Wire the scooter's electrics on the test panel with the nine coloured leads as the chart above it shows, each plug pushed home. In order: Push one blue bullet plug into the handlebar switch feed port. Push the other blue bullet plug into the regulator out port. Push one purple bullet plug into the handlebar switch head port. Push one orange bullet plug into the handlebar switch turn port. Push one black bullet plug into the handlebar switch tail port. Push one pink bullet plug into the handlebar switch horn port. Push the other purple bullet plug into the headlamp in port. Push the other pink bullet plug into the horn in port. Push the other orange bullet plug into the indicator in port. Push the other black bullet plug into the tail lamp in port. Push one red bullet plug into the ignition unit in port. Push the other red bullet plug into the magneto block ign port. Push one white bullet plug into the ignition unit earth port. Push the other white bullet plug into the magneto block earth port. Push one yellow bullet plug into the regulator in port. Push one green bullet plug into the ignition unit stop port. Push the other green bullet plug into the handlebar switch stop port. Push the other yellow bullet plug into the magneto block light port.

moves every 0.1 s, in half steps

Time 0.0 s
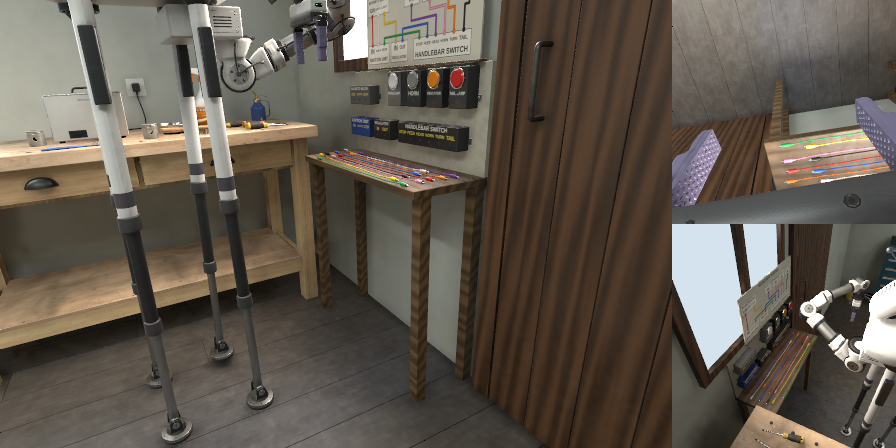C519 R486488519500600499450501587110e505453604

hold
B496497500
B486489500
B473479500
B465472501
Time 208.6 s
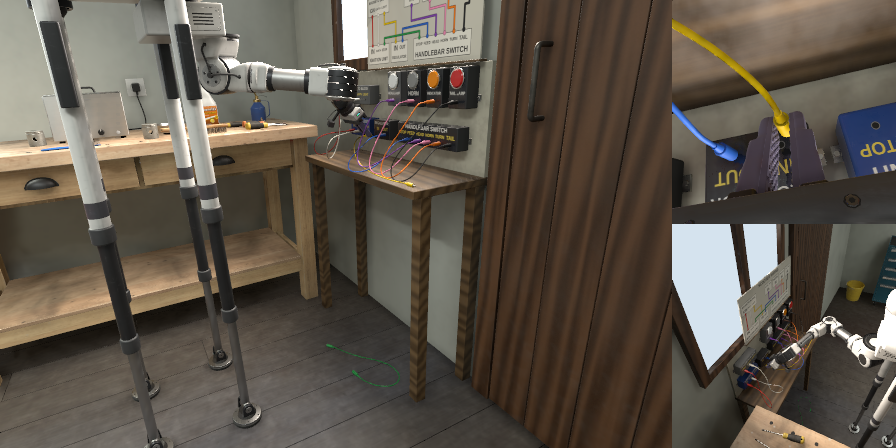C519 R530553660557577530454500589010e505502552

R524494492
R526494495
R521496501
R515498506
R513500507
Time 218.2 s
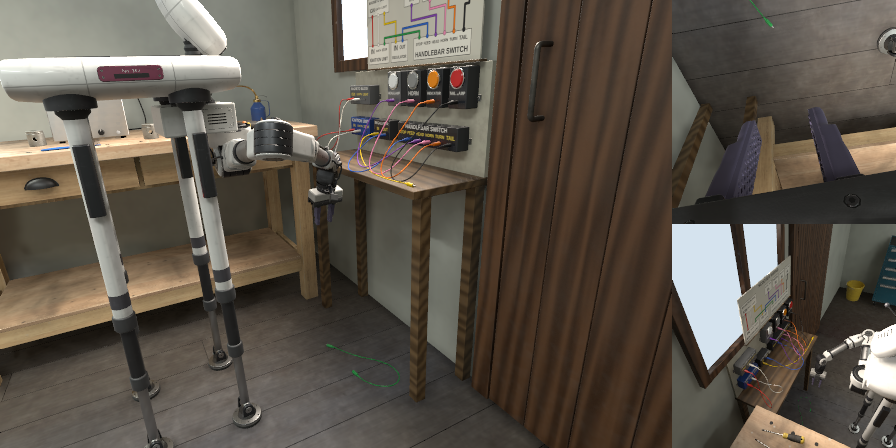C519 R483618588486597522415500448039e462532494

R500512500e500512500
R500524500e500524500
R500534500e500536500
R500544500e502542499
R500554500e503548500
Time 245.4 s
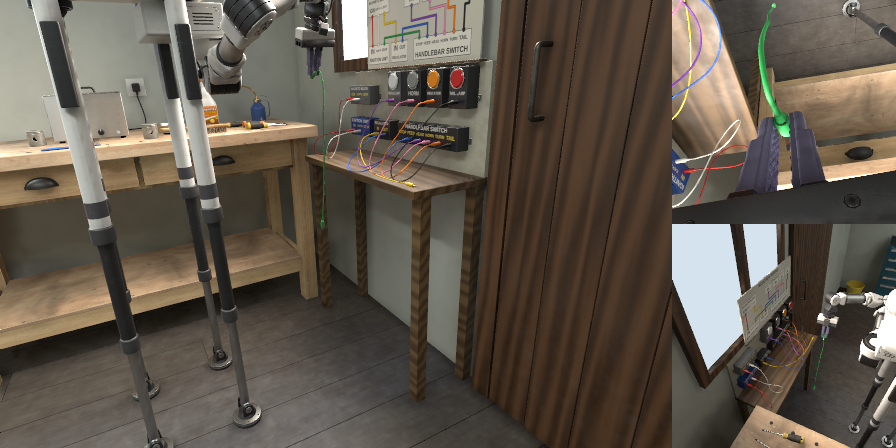C519 R483495587487597522415500448010e456462494

hold
hold
hold
hold
hold
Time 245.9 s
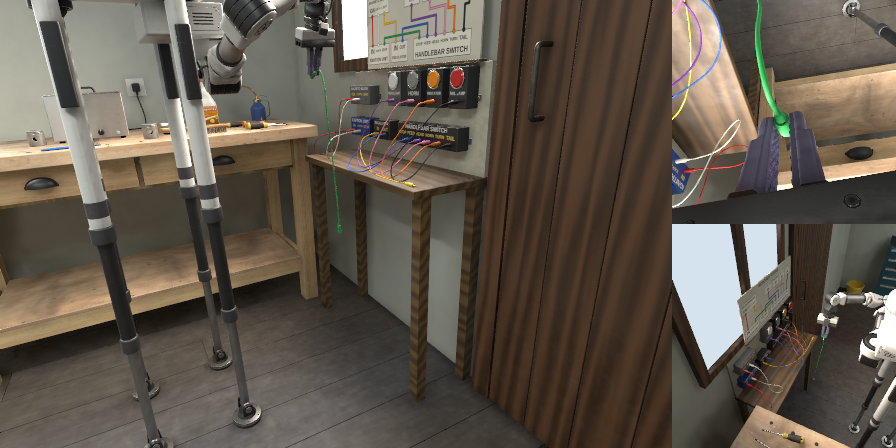C519 R483495587487597522415500448010e456462493

hold
hold
hold
hold
hold
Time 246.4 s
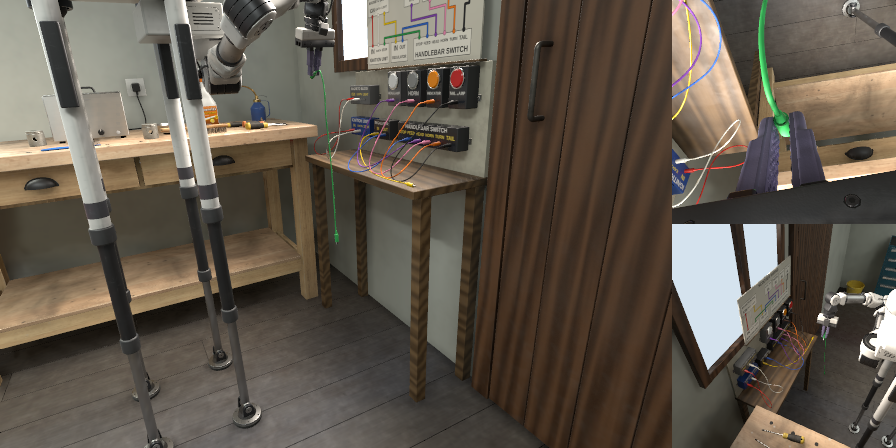C519 R483495587487597522415500448010e456462493

hold
hold
hold
hold
hold
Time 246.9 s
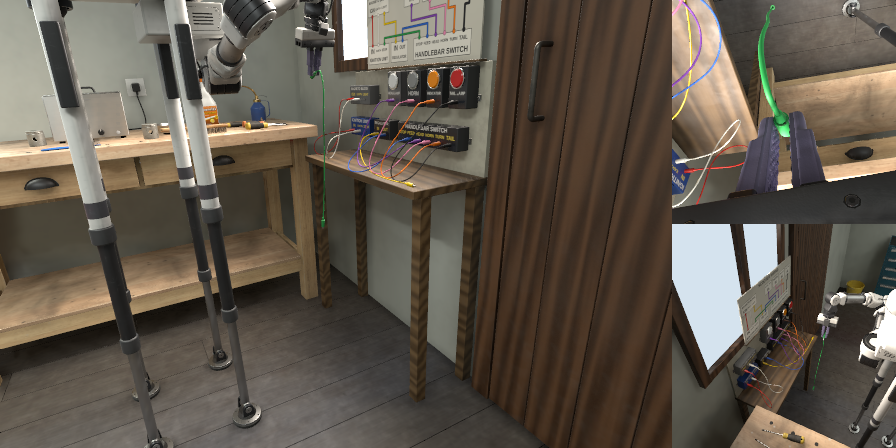C519 R483495587487597522415500448010e456462494

hold
hold
hold
hold
hold
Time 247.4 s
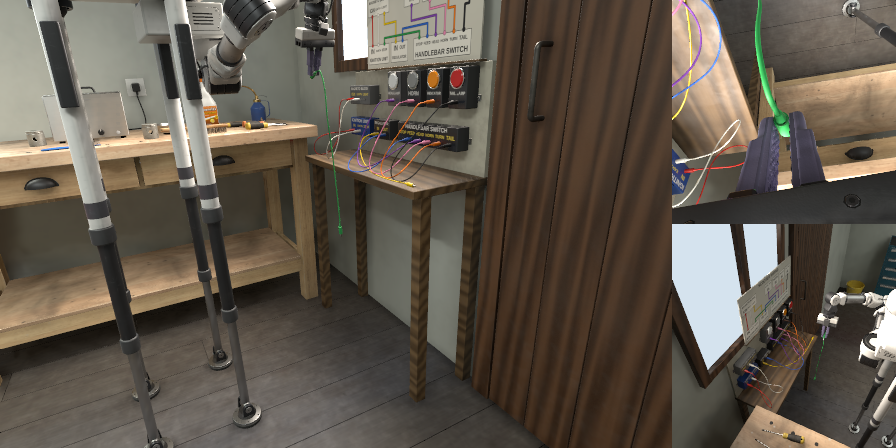C519 R483495587487597522415500448010e456462493

hold
hold
hold
hold
hold
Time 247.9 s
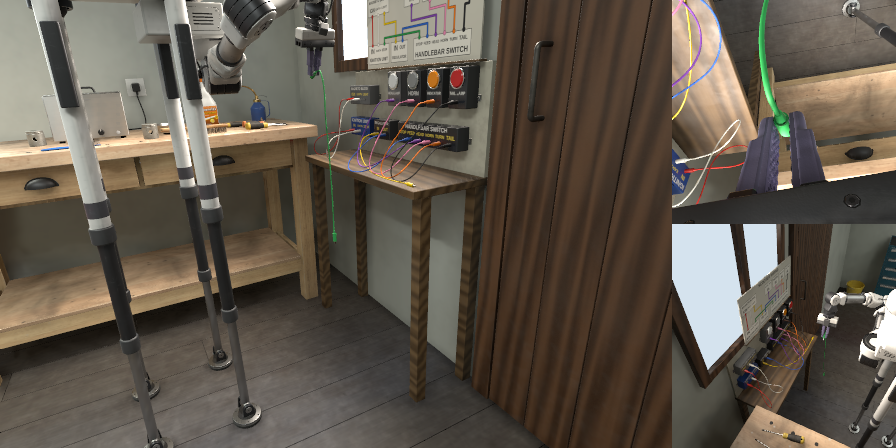C519 R483495587487597522415500448010e456462493

hold
hold
hold
hold
hold
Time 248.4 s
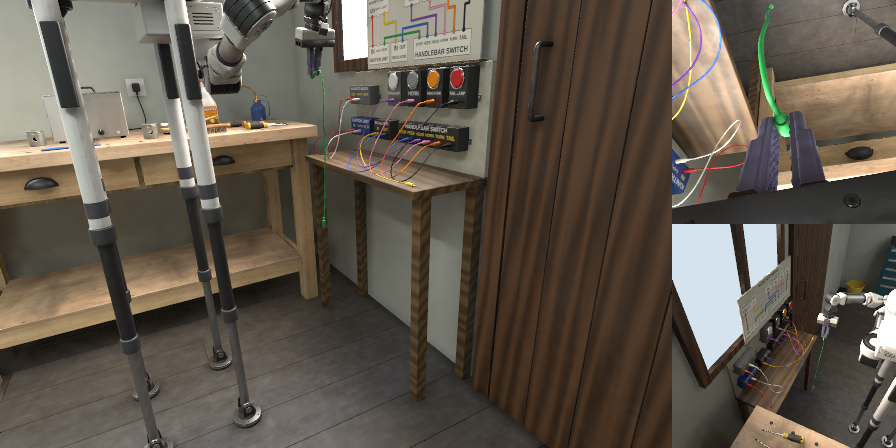C519 R483495587487597522415500448010e456462494

hold
R501504514505504504500
R499508531512508506500
R499512551520514510500e517518502
R499516561524518512500e518518504
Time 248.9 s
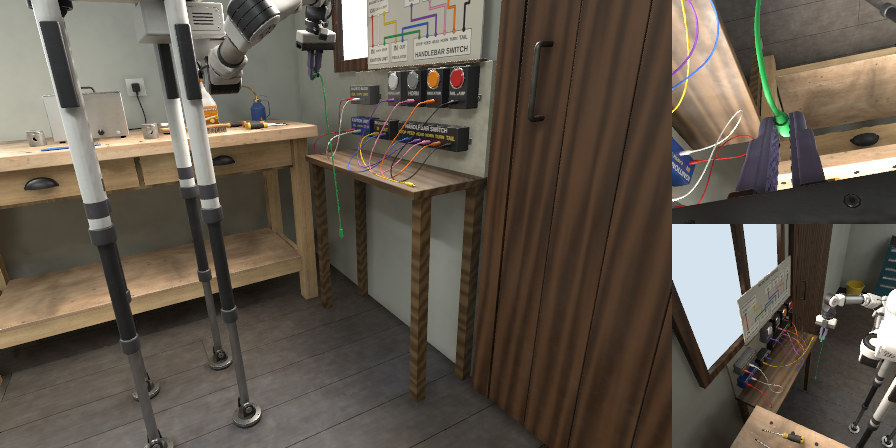C519 R483497593485594530412501453010e458464494

R499518571527522512500e521524504
R498520577528522511500e521526504
R497520582528524511500e524528505
R499520584528526511500e522516509
R499522588523528507500e525496516
